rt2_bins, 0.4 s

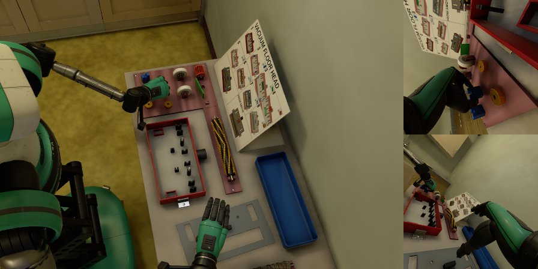R 481 -224 950, 32 56 -77, 36 67 64, 96, tips 15 -12 123, 21 106 124, 4 106 125, -13 107 122, -28 104 102. L 457 356 805, 3 73 -69, -100 4 0, 14, tips 15 -25 124, 15 -66 126, 6 -44 66, -10 -42 59, -22 -41 53. Base. Camera 295 -560 2171, 17 44 -88, 96 -27 5

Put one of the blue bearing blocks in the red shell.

0 128 128 128 128 128 128 0 128 128 128 128 128 128 128 128 128 128 128 128 128 128 128 128 128 122 127 127 129 254 128 128 128 128 128 128 128 128 128 128 128 128 128 128 128 128 128 128
